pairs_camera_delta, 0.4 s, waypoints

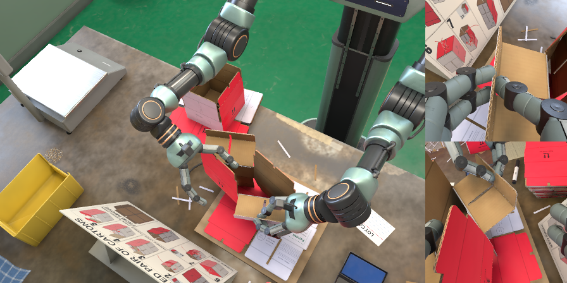R 10 99 960, 70 69 16, -66 72 -20, 104, tips 0 -61 146, 12 60 147, -12 60 147. L 121 188 949, -63 27 73, 13 -89 44, 0, tips 0 5 145, 12 -8 145, -12 -8 145. Base. Camera 1151, -12 -51 -85

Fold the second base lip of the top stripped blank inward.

R: position x=-15 y=+14 z=-6 rotation rx=-0.2 ry=-0.8 rz=-0.1 grip=+1 thumb thumb_x=+0 thumb_y=+0 thumb_z=+0 index index_x=+0 index_y=+0 index_z=+0 middle middle_x=+0 middle_y=+0 middle_z=+0 | L: position x=+0 y=-1 z=+0 rotation rx=+0.0 ry=-0.1 rz=+0.1 thumb thumb_x=+0 thumb_y=-27 thumb_z=-17 index index_x=+0 index_y=+27 index_z=-17 middle middle_x=+0 middle_y=+25 middle_z=-14 | base forward=+0 left=+0 turn_left=+0.0
